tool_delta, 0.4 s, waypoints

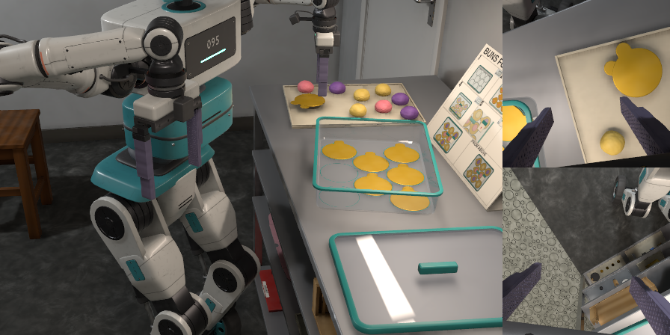R -145 631 1085, 0 100 0, 53 0 85, 128. L 205 783 1867, 1 100 -2, 4 2 100, 97. Base. Camera 901, 0 49 87, 100 0 0

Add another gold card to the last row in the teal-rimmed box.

R500500499500500500500 L522593528498500534500 B500500500
